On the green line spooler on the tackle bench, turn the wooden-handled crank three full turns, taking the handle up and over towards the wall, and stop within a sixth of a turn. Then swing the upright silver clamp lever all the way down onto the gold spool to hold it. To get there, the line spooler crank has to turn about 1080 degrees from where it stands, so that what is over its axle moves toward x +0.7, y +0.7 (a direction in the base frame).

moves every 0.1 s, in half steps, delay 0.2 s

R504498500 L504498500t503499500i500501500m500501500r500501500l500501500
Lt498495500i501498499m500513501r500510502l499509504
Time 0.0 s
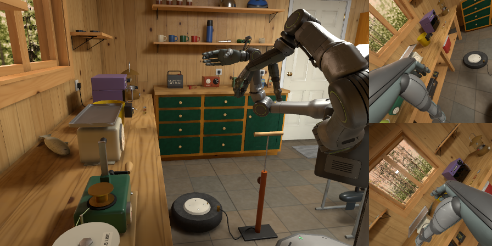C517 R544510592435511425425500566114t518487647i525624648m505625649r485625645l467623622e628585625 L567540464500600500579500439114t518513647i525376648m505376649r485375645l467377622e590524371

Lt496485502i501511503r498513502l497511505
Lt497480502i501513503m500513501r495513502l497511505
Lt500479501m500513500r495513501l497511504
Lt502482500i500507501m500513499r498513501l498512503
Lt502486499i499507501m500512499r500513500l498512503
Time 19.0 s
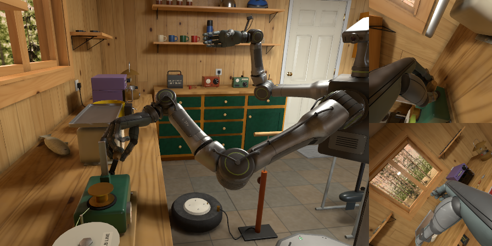C517 R544485592435511425425500566114t518487647i525624648m505625649r485625645l467623622e628560625 L443584438478582447594533513018t517466649i527433650m505427648r488454626l479461586e539587422

L440546494502502492500t503487497
L456562495502502488500t502484496
L474572497502500486500
L496574500502500484500t498500500
L514574504502500484500t496503500r500498503
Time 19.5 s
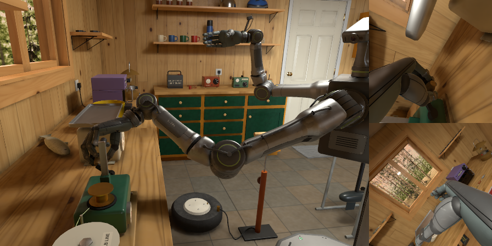C517 R544485592435511425425500566114t518487647i525624648m505625649r485625645l467623622e628560625 L430593436484584447596527513012t519461648i528435650m505428648r488455625l479461586e536585432

L538566505504502486500t495507501r500497504
L558554507504500488500t497505501r500497504
L576530508502500492500t501501501r500497504
L588512510t502498500
L594490510500500500500t503497499r500499501
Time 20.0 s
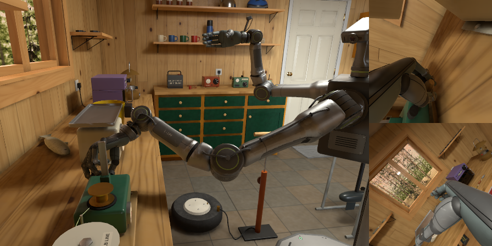C517 R543485592435511425425500566114t518487647i525624648m505625649r485625645l467623622e628560625 L434608437493585449598516512022t515465649i529429651m505423650r488454627l479461586e538591430

L594478510500500504500r500501497
L580468508500500508500t502494499i499508498m500501500r500502497
L564458508500498510500t502490498
L546440507498498512500t502488497r500501499
L530424503498498514500t501488497i499506499
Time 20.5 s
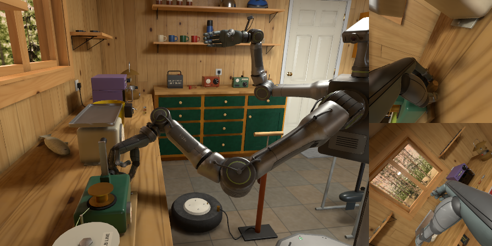C517 R545485592435511425425500566114t518487647i525624648m505625649r485625645l467623622e628560625 L452606439491585448598518512018t518464648i529432651m505426648r488453627l479461586e545597419

L508414502498500516500t500492498i499506498m500502499r500501499
L490412498498500518500t499496499i499507498
L468420495498500516500
L452428493498500514500t499506501r500499501
L438444492498500510500t499508502
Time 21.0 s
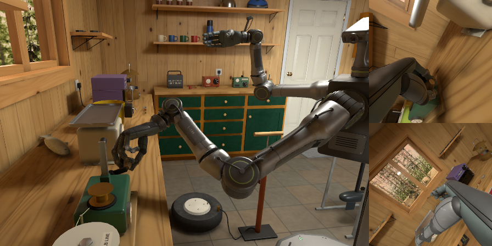C517 R544485592435511425425500566114t518487647i525624648m505625649r485625645l467623622e628560625 L454592440482583447595528512012t518458647i530432651m504425649r488455626l479461586e543591417

L428464490t499506501
L422492490t499499500i499506498
L422514490500500498500t500489498
L430538492500500494500t501480496
L442552493502502490500t502475494
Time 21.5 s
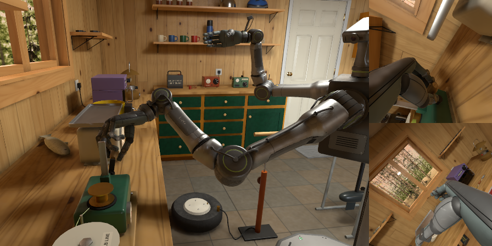C517 R544485592435511425425500566114t518487647i525624648m505625649r485625645l467623622e628560625 L439584437479582447594533513020t517471649i529439649m505427648r488454627l479461586e538586425

L460566495502502488500t503475493r500501500
L478572497504502486500t504476492
L500572500504502486500t504480493r500498503
L518574504504500486500t504484495r500497504
L540564507504500486500t504491497r500495505
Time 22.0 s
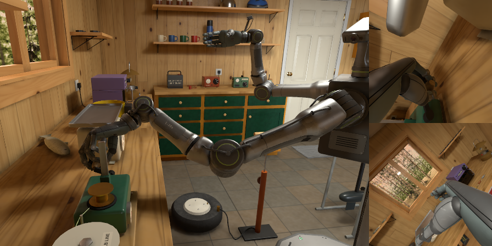C517 R544485592435511425425500566114t518487647i525624648m505625649r485625645l467623622e628560625 L430595436485584447596525513010t517459647i530436650m505427648r488456625l479461586e536585432

L560552508504500488500
L578530512
L590508512502500498500t495517504r500501500
L596484512t493524505r501503498
L600476511500500504500t491526503m500511496r501503497
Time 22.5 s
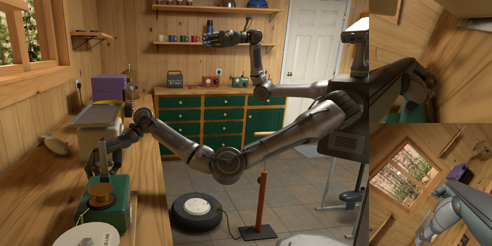C517 R543486592435511425425500566114t518487647i525624648m505625649r485625645l467623622e628560625 L437609437494585448598515513012t521450645i533424652m505418652r488452629l479461586e540593428

L582462506498500508500t492519500i497510497r500500499
L564458506498500510500t499501499m500502499
L538444503498498512500t504487499
L520434501498498514500t506482499
L510442500t504487499r500499502
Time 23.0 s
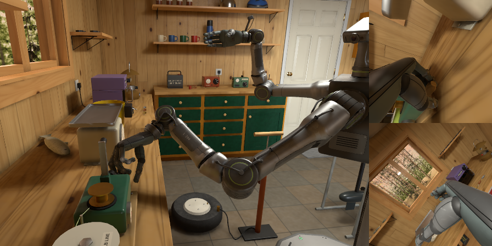C517 R544485592435511425425500566114t518487647i525624648m505625649r485625645l467623622e628560625 L454604440489585448597520512030t512479649i530436650m504428648r488455626l479461586e545596418

L508462500500500506500
Lt501497500r500500501
L506492500500500502500
Lt502498500r500499500
Lt502497499r500499499
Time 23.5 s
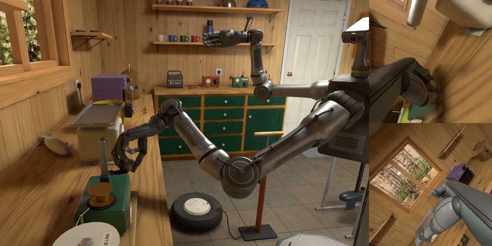C517 R544485592435511425425500566114t518487647i525624648m505625649r485625645l467623622e628560625 L455596439485584448596525512015t517463648i531435650m504427648r488454627l479461586e544593417

Lt502496499
L504492512t500499500i494490499m500499502r497479515l494483533
L501490532t499504500i493485499m501495502r497471518l489464544
L495486554t499508500i493482498m501491501r497464517l489459536
L488482568t499510499i494481497m501488500r500467509l493468513
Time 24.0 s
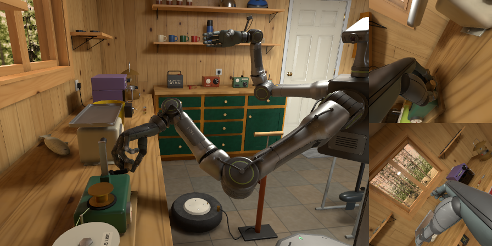C517 R544485592435511425425500566114t518487647i525624648m505625649r485625645l467623622e628560625 L455596440484584447596526513018t519464649i528430650m504425649r487448632l477456606e544594418

L488464564494506502500t500513498i499488499m500489499r501484502l498480502
L493436552486514506500t500511499i502492501m499490499r500489500l500486500
L497412526476522511500t500509500i502494502m499491500r500492500l500488500
L494398496472528513500t500508501i502493501m500490500r499490500l500487500
L489398460472528513500t501510500i501491500m500490500r500490500
